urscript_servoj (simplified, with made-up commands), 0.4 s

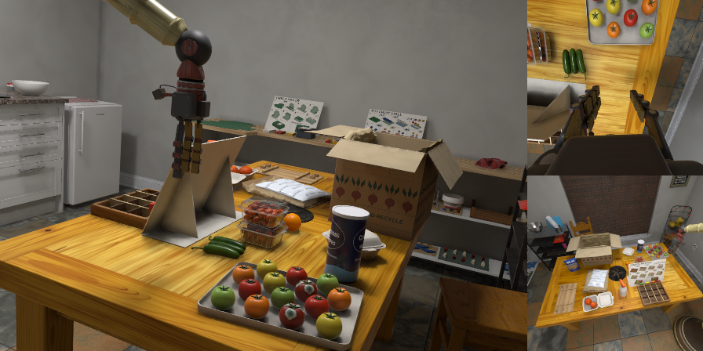R joints 49 60 6 54 0 60 10, 560 -600 1049, -1 0 -100, -85 -53 0, 62. Torso joints 409. Base. Camera -78 -1527 1302, 68 70 -22, 73 -68 11
servoj([0.8480, 1.0470, 0.1116, 0.9373, -0.0012, 1.0449, 0.1680])
rq_move(135)
set_torso([0.409])
set_base([0.000, 0.000, 0.0000])

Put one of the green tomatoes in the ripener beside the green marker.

servoj([0.8479, 1.0461, 0.1120, 0.9384, -0.0010, 1.0442, 0.1681])
set_base([-0.027, -0.049, 0.0591])
